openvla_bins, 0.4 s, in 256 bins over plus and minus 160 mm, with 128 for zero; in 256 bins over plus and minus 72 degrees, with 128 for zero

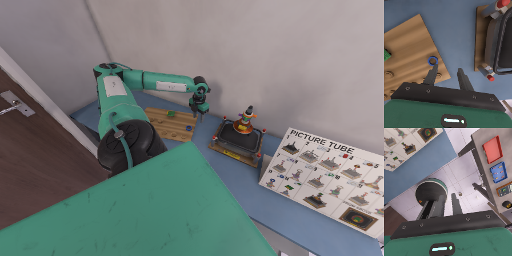R 494 297 137, 1 68 73, 65 55 -52, 18. L 38 -59 762, 1 68 73, 69 53 -50, 50. Base. Head 59 47. Camera 643, 0 -68 -73

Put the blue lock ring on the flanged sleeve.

128 128 128 128 128 128 42 88 148 172 127 127 126 115 128 128 128 128 128
